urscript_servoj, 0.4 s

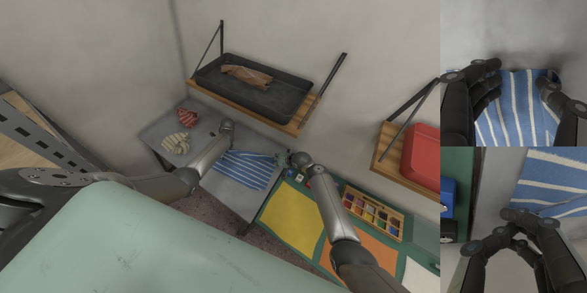R joints 25 10 -25 66 -32 -48 -45, 666 -96 40, 45 24 -86, -22 96 16, 0, tips 0 -3 143, 23 -7 142, 0 9 149, -23 -9 142. L joints 28 -2 -10 55 26 -88 147, 597 215 22, -7 7 -99, 95 -29 -9, 44, tips 0 38 145, 23 -24 147, 0 -23 147, -23 -24 147. Torso joints 838. Base. Head 23 54. Camera 123 28 814, 53 23 -82, 39 -92 0
servoj([0.4363, 0.1826, -0.4391, 1.1493, -0.5589, -0.8335, -0.7794]) # right
rq_move(255) # right
set_thumb([0.000, -0.003, 0.143]) # right
set_index([0.023, -0.007, 0.142]) # right
set_middle([0.000, 0.009, 0.149]) # right
set_ring([-0.023, -0.009, 0.142]) # right
servoj([0.4973, -0.0374, -0.1671, 0.9670, 0.4523, -1.5378, 2.5574]) # left
rq_move(166) # left
set_thumb([0.000, 0.038, 0.145]) # left
set_index([0.023, -0.024, 0.147]) # left
set_middle([0.000, -0.023, 0.147]) # left
set_ring([-0.023, -0.024, 0.147]) # left
set_torso([0.838])
set_base([0.000, 0.000, 0.0000])
set_head([0.3971, 0.9499])

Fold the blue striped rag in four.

set_thumb([0.000, 0.013, 0.134]) # right
set_index([0.023, -0.007, 0.141]) # right
set_middle([0.000, -0.009, 0.140]) # right
set_ring([-0.023, -0.009, 0.141]) # right
servoj([0.5363, -0.0457, -0.1646, 0.9032, 0.4449, -1.5261, 2.5648]) # left
rq_move(214) # left
set_thumb([0.000, 0.021, 0.145]) # left
set_index([0.023, -0.016, 0.147]) # left
set_middle([0.000, -0.016, 0.147]) # left
set_ring([-0.023, -0.016, 0.147]) # left
set_head([0.3946, 0.9482])
